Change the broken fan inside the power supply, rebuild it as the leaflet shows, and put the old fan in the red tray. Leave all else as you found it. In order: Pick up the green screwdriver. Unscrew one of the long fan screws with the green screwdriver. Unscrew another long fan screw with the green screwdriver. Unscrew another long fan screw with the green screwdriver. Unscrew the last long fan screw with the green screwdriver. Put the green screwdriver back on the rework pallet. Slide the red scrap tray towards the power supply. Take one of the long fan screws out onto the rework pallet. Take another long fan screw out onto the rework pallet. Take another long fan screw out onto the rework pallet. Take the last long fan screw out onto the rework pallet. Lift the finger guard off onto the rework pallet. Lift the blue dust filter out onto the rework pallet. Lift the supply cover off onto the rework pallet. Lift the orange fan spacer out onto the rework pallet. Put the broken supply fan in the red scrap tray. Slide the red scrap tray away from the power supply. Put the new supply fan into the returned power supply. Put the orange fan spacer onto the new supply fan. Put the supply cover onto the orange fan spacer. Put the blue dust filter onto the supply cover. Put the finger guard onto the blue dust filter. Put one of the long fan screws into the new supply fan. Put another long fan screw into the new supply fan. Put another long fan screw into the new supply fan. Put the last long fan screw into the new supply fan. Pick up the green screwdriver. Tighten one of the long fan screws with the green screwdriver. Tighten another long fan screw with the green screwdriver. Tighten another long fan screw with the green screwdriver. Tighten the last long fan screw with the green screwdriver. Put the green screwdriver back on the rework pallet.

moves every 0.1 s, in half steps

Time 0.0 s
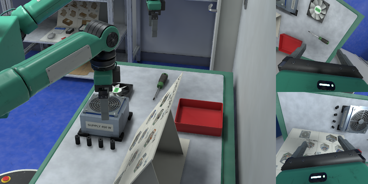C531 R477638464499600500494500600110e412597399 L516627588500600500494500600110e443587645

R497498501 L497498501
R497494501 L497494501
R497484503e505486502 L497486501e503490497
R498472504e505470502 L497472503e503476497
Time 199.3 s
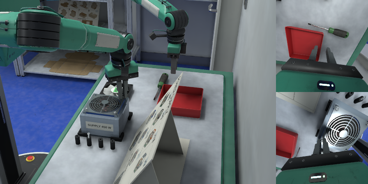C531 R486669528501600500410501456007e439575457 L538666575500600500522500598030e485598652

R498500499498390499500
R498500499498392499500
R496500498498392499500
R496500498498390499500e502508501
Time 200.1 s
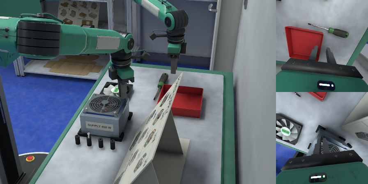C531 R486669528500600500552500415007e438580456 L538666575500600500522500598030e485598652

R496500498498392499500
R496500498498392499500
R496500498498390499500e502508501
R496500498497392501500
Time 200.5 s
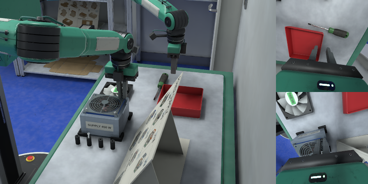C531 R486669528501600500596499471007e438581455 L538666575500600500522500598030e485598652

R498500499497392501500
R498500499500392500500
R498500499500392500500e499506497
R499500497498390499500
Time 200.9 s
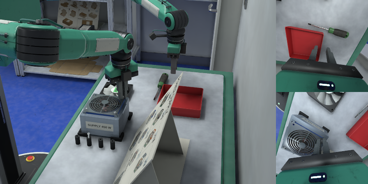C531 R486669528501600501581499559007e438583454 L538666574500600500522500598030e486598652

R498500499496390498500
R498500499498392499500
R498500499497392501500e502504501
R498500499498392499500
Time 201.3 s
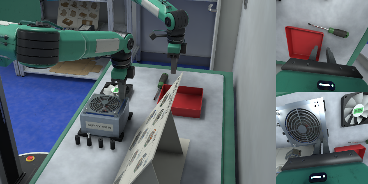C531 R486669528500600500511500599007e438584454 L538666574500600500522500598030e485598652

R498500499498392499500
R498498499498398499500
R498496499498438499500
R498496499498480499500
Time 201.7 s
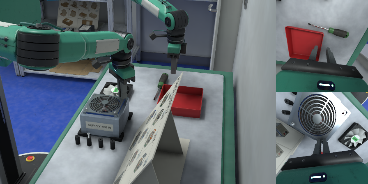C531 R486669528501600500446500584007e438585453 L538666574500600500522500598030e486598652

R498496499
R498496499500500500500
hold
hold
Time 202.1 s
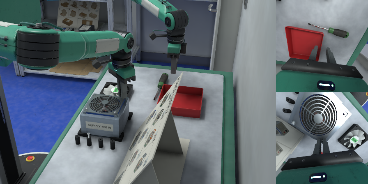C531 R486669528500600500444500583007e438585453 L538666575500600500522500598030e485598652

hold
hold
R497474501e499484502
R497450501e496470500
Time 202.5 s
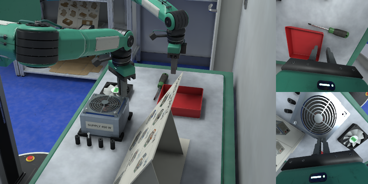C531 R487665528501600500444500583007e437583453 L538666574500600500522500598030e485598652

R497436501
R495436498500506500500
R490454482500534500500
R484478467500566500500
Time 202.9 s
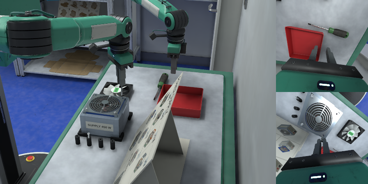C531 R485654525501600500460501592007e435577451 L538666575500600500522500598030e485598652

R480494458502586501500e475492473
R478500453502592501500e470492469
R476502452502596501500e468494468
R478504453502596501500e469498471
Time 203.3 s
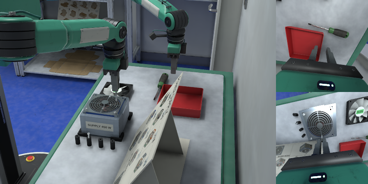C531 R481654515500600500530500595007e427575444 L538666574500600500522500598030e485598652

R477504454500596500500e467496470
R477502454500596500500e467496472
R478502453500598500500e465498471
R478502453500596500500e463498470
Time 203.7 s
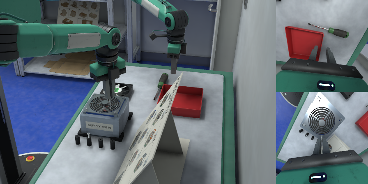C531 R477655506501600500581500558007e419574437 L538666574500600500522500598030e485598652

R478502453502596501500e464500473
R477502454502596501500e462502472
R478504453500598500500e463504475
R479504453500596500500e464502477
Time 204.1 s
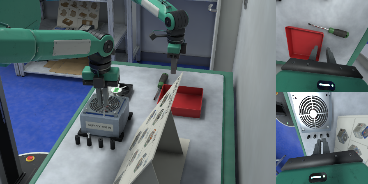C531 R471656494500600500598500478007e410574431 L538666574500600500522500598030e486598652

R480510458500590500500e468506479
R482520463500578500500e475512482
R487546476500552500500e492522490
R493566490500524500500e513528501
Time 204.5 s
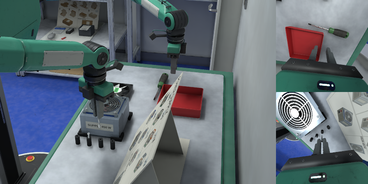C531 R468662487500600500577500437007e404576427 L538666574500600500522500598030e485598652

R499564497
R499546502498502499500
R498522504
hold
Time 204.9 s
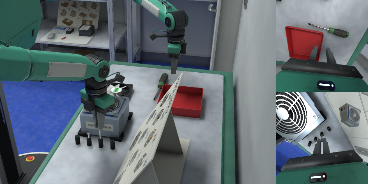C531 R468673487500600499575499433007e407580428 L538666574500600500522500598030e485598652

R497498501
hold
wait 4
R497498501
R497500501
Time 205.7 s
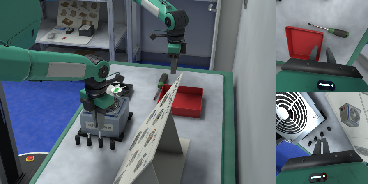C531 R468673487500600500575499433007e407580427 L538666574500600500522500598030e485598652

R497504501
R497504501
R497504501
hold
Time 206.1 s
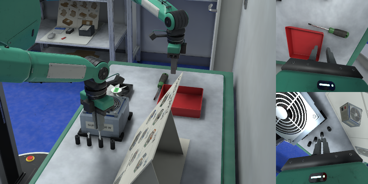C531 R468674487500600500575499433007e407581427 L538666574500600500522500598030e485598652

R499502502
R499502502
R499504502
R497504501
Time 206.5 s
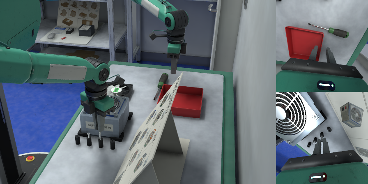C531 R468675487500600499575500434007e407582428 L538666574500600500522500598030e485598652

R497506501
R499508502
R499510502
R499508502
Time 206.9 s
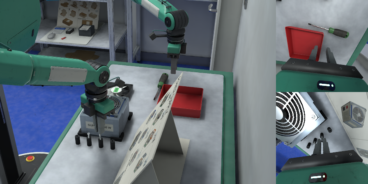C531 R468678487500600499575500434007e408583428 L538666574500600500522500598030e485598652

R497508501
R497508503
R499510502
R499510502
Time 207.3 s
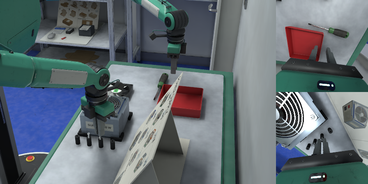C531 R468680487500600500575500434007e408584428 L538666574500600500522500598030e485598652

R497508501
R497508501
R499508502
R499506502
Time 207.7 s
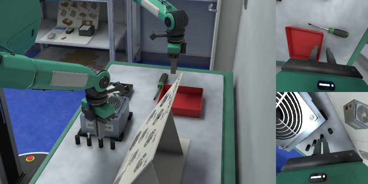C531 R468682487500600499575499433007e409585428 L538666574500600500522500598030e485598652

R497498501
hold
hold
hold
hold
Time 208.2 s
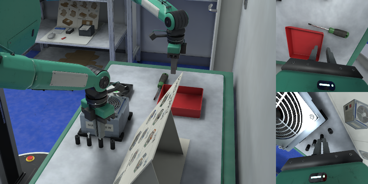C531 R468682487500600500575499434007e409585428 L538666574500600500522500598030e485598652

hold
R499498502500500500513
hold
hold
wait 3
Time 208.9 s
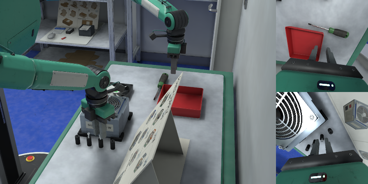C531 R468682487500600500575499434020e409585428 L538666574500600500522500598030e485598652

hold
hold
R497494503
R497472501
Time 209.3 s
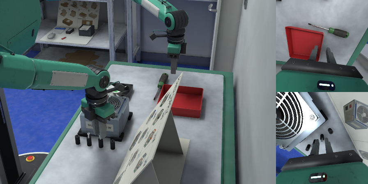C531 R468681487500600500575500434020e409585428 L538666574500600500522500598030e485598652

R497450501500504500500
R500442504500522500500
R506448511502546501500
R510462516502568501500e511480509
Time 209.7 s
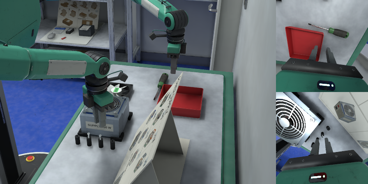C531 R469670488500600500561500421020e407581427 L538666574500600500522500598030e486598652

R513478519500584500500e523482517
R514484522500592500500
R512484521500596500500
R511484518500594500500
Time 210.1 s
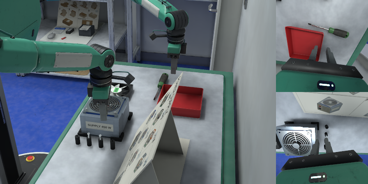C531 R473666492500600500489500401020e411578430 L538666574500600500522500598030e485598652

R512482521502592501500e521486516
R514484522502594501500e524482520
R515484520500594500500
R512484521500594500500
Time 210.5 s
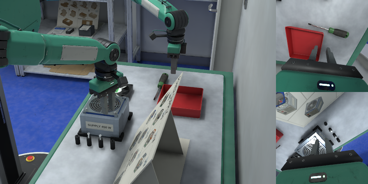C531 R476663496500600500433500426020e415575434 L538666574500600500522500598030e485598652

R512482521500594500500
R512482521500594500500e521484521
R513484519501592498500e520484520
R513490519501586498500e521490521
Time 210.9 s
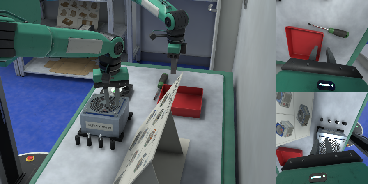C531 R479660501501600500400501496020e418572437 L538666574500600500522500598030e485598652

R510498516502576501500e520494518
R505518509502546501500
R500532504
R497524501
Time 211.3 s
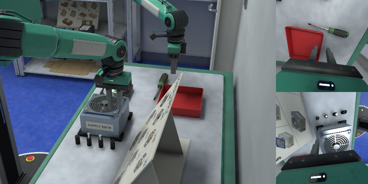C531 R481664502500600501403500524020e421572439 L538666574500600500522500598030e485598652

hold
hold
hold
R499498502
hold
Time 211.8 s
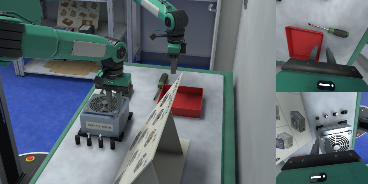C531 R481664502500600501403500524020e422573439 L538666574500600500522500598030e485598652

hold
hold
R497510503
R497520503500500500496
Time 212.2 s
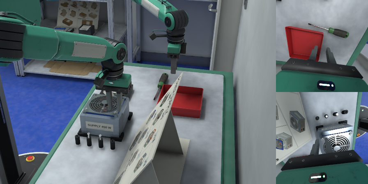C531 R481665502500600501403500524020e422573440 L538666574500600500522500598030e486598652

R499522502
R499518502
hold
hold
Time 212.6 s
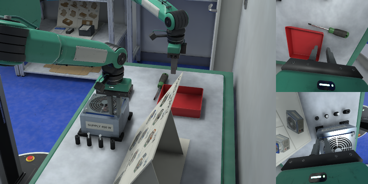C531 R481670502500600501403500524016e423575440 L538666574500600500522500598030e485598652

R497498501
R497498501500500500484
hold
hold
hold
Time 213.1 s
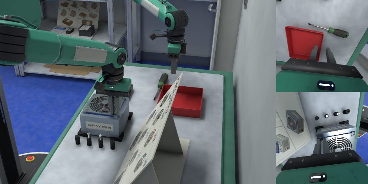C531 R481669503500600501403500524008e423575440 L538666574500600500522500598030e486598652

R500498500498476499500
R500498500498432499500
R500498500500402500500e504508502
R500498500500392500500
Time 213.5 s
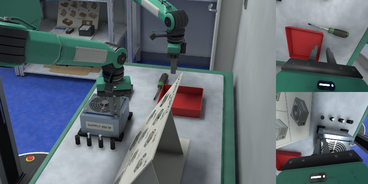C531 R481669503499600501402500480008e423576440 L538666574500600500522500598030e485598652

R500498500499392497500
R500498500499392497500
R500498500498392499500e504506502
R500498500498392499500
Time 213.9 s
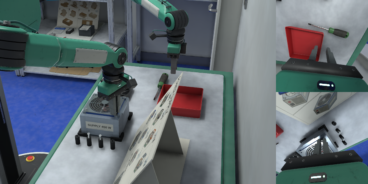C531 R480669502499600500449500414008e423578439 L538666574500600500522500598030e485598652

R500498500501392498500
R500498500501392498500e502506501
R499498502499392497500
R499498502498390499500
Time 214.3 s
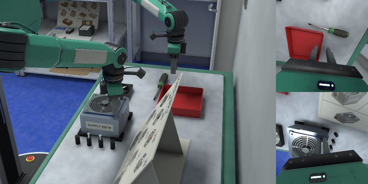C531 R480669502499600500518500402008e423579439 L538666574500600500522500598030e485598652

R499498502500390500500e504508502
R499498502500392500500
R499498502501392498500
R499498502501392498500e502504501
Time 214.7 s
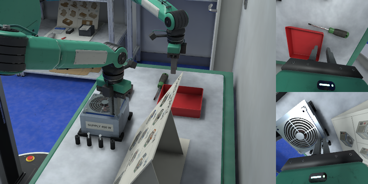C531 R480669502499600500590500457008e422581438 L538666574500600500522500598030e486598652

R499498502498392499500
R499498502498390499500
R499498502500392500500
R499498502500392500500e504508502
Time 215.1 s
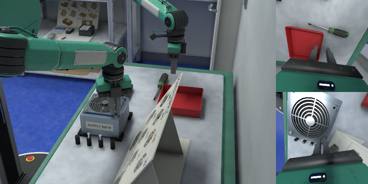C531 R481669502500600500593500537008e422582438 L538666574500600500522500598030e486598652

R499498502500392500500
R499498502500392500500e502502501
R499498502498392499500
R499498502498392499500
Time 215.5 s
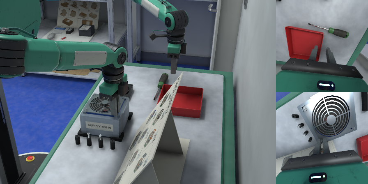C531 R481669502500600500545500589008e422582438 L538666574500600500522500598030e486598652

R497498501500392500500e502506501
R497498501500390500500
R497498501498416499500
R497496501498460499500
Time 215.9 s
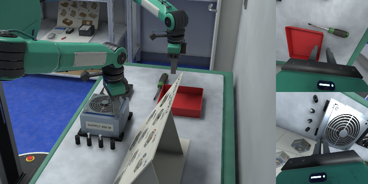C531 R481669502500600500461500592008e422583437 L538666574500600500522500598030e485598652

R499494502
hold
hold
hold
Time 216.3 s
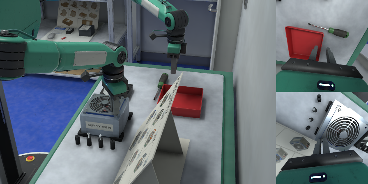C531 R481669503500600500458500591008e422583437 L538666574500600500522500598030e485598652

R497474501
R497448501
R497436501e492470499
R496436498500506500500e493468501
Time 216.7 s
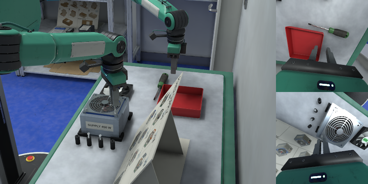C531 R481658502501600500459500591008e420579437 L538666574500600500522500598030e485598652

R497458492500534500500e492478499
R497486488502564501500e493492497
R497504483502584501500e494500495
R496512480500592500500e495504496
